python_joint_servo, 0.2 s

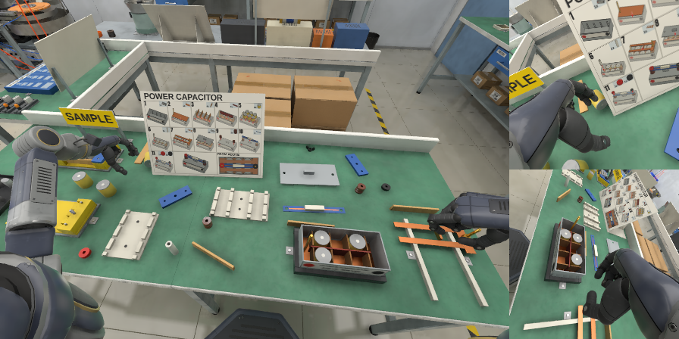R joints 94 61 -61 101 99 -105 -60, 331 -377 208, 0 0 -100, 41 91 0, 13, tips 17 27 106, 17 66 108, 6 44 74, -10 40 66, -22 40 59. L joints 69 52 -46 66 63 -73 -18, 538 479 114, 5 -27 -96, -100 -7 -4, 65, tips 15 -6 125, 24 -86 126, 6 -87 125, -10 -40 66, -21 -40 59. Torso joints 590. Base. Head 6 50. Camera 108 9 647, 64 7 -77, 11 -99 0
right.servo_j([1.647, 1.059, -1.064, 1.762, 1.733, -1.838, -1.039])
right.gripper.move(0.013)
right.move_thumb(0.017, 0.027, 0.106)
right.move_index(0.017, 0.066, 0.108)
right.move_middle(0.006, 0.044, 0.074)
right.move_ring(-0.010, 0.040, 0.066)
right.move_little(-0.022, 0.040, 0.059)
left.servo_j([1.199, 0.906, -0.803, 1.152, 1.105, -1.266, -0.312])
left.gripper.move(0.065)
left.move_thumb(0.015, -0.006, 0.125)
left.move_index(0.024, -0.086, 0.126)
left.move_middle(0.006, -0.087, 0.125)
left.move_ring(-0.010, -0.040, 0.066)
left.move_little(-0.021, -0.040, 0.059)
torso.move(0.590)
base.move(0.000, 0.000, 0.000)
head.move(0.110, 0.874)

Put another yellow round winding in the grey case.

right.servo_j([1.647, 1.058, -1.065, 1.760, 1.731, -1.838, -1.040])
right.move_thumb(0.018, 0.027, 0.106)
right.move_index(0.018, 0.066, 0.107)
right.move_ring(-0.010, 0.040, 0.065)
right.move_little(-0.021, 0.040, 0.059)
left.servo_j([1.076, 0.976, -0.738, 0.907, 1.136, -1.148, -0.217])
left.gripper.move(0.066)
left.move_index(0.024, -0.087, 0.126)
left.move_middle(0.006, -0.088, 0.125)
